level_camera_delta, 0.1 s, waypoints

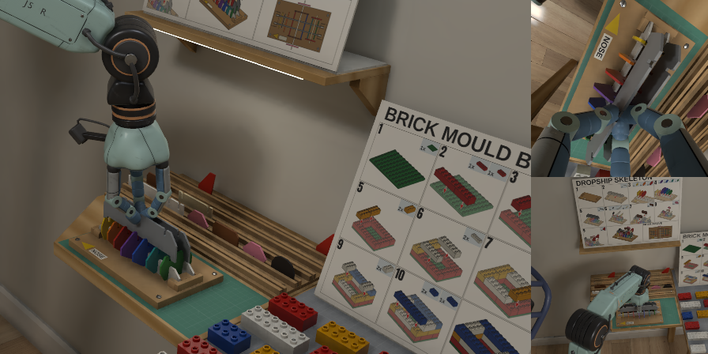R -137 473 948, 7 99 9, 72 -11 69, 0, tips 0 -9 146, 5 4 146, -4 4 146. Base. Camera 1322, 4 39 92, 99 -10 0

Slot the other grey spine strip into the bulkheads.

R500504500500498499545t500530478i466480464m534479463 B500500500
